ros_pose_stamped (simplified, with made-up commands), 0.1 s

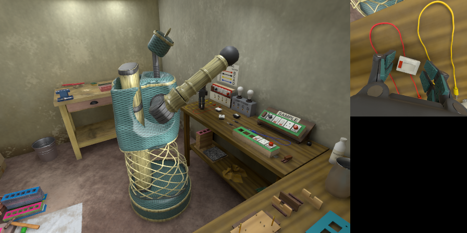R 423 279 780, -1 -1 -100, 18 98 -1, 72. Base. Camera 87 -1261 1444, 5 89 -44, 100 -8 -4
pose: {position: {x: 0.4229, y: 0.2791, z: 0.7805}, orientation: {x: -0.089, y: -0.996, z: 0.003, w: 0.003}}
gripper: {position: 0.0724}
base: {forward: 0.0000, left: 0.0000, turn_left: 0.000}

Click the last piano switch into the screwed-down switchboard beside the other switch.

pose: {position: {x: 0.4228, y: 0.2794, z: 0.7770}, orientation: {x: -0.089, y: -0.996, z: 0.002, w: 0.002}}
